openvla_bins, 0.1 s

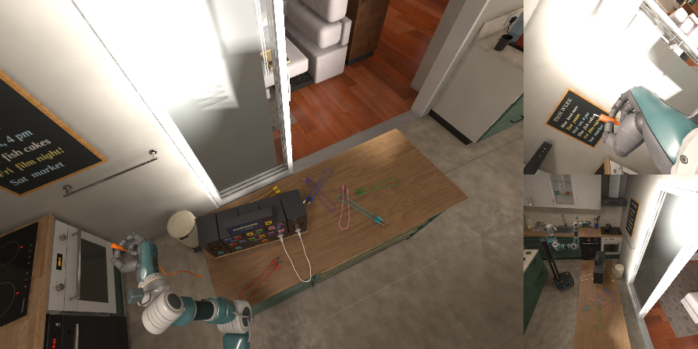R -393 195 649, -96 -18 23, 27 -83 48, 1, tips 19 34 106, 19 55 108, 6 45 63, -10 43 56, -22 42 51. Base. Camera 2213, -14 -52 -84

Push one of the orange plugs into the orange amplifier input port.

129 127 128 128 128 128 0 128 128 128 128 128 128 128 128 128 128 128 128 128 128 128 128 128 128
